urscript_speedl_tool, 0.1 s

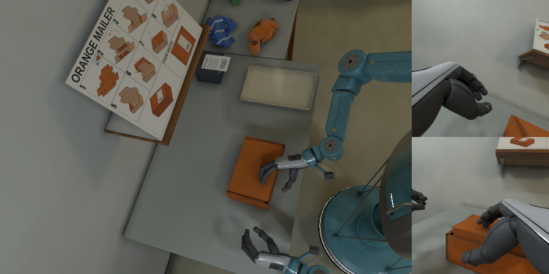R 42 1034 282, -48 69 -54, -87 -36 32, 66, tips 16 7 125, 22 86 126, 5 90 125. L -40 1000 121, -45 26 85, 87 36 35, 15, tips 15 -32 124, 21 -62 125, 4 -62 125. Base. Camera 1906, -17 89 41, 98 18 0

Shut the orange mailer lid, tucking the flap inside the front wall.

speedl(in_tool([-0.018, -0.014, 0.022, 0.04, -0.03, 0.02]), a=5) # right
rq_move(78) # right
set_thumb([-0.010, 0.006, 0.001]) # right
set_index([0.000, 0.000, 0.000]) # right
set_middle([0.000, 0.000, 0.000]) # right
speedl(in_tool([0.000, 0.000, 0.000, 0.00, 0.00, 0.00]), a=5) # left
rq_move(214) # left
set_thumb([0.000, 0.000, 0.000]) # left
set_index([0.000, 0.000, 0.000]) # left
set_middle([0.000, 0.000, 0.000]) # left
set_base([0.000, 0.000, 0.00])
